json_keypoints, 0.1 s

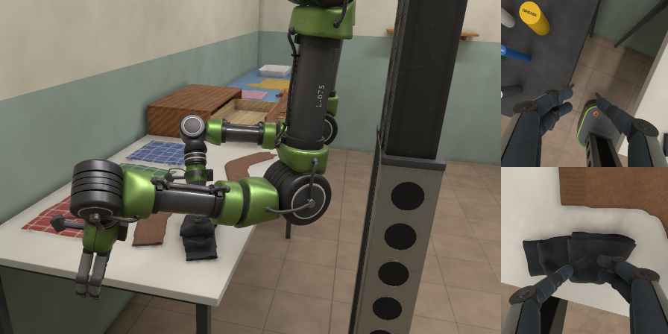R 397 -62 74, 1 -2 -100, 44 -90 2, 34, tips 0 -25 144, 12 26 145, -12 27 146. L 433 373 150, 20 6 -98, 26 -97 0, 34, tips 0 26 145, 12 -25 147, -12 -25 147. Base. Camera 21 938 642, 20 -91 -37, -97 -23 3
{"right": {"points": [395.4, -59.1, 194.0, 385.1, -37.1, 73.4, 408.9, -86.0, 74.7], "thumb": [0.0, -24.9, 144.1], "index": [11.5, 26.4, 145.5], "middle": [-11.5, 26.6, 145.6]}, "left": {"points": [409.0, 366.7, 267.3, 440.3, 347.4, 149.9, 426.4, 399.4, 150.0], "thumb": [0.0, 26.0, 145.4], "index": [11.5, -25.1, 146.7], "middle": [-11.5, -24.6, 146.6]}, "base": [0.0, 0.0, 0.000]}

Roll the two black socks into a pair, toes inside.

{"right": {"points": [384.6, -39.9, 183.0, 380.7, -30.2, 61.5, 399.7, -69.3, 65.6], "thumb": [0.0, -14.9, 142.1], "index": [11.5, 17.4, 144.5], "middle": [-11.5, 17.6, 144.6]}, "left": {"points": [409.0, 366.8, 267.3, 440.3, 347.4, 149.9, 426.3, 399.6, 150.0], "thumb": [0.0, 25.9, 145.5], "index": [11.5, -24.9, 146.8], "middle": [-11.5, -24.9, 146.7]}, "base": [0.0, -0.1, 0.000]}
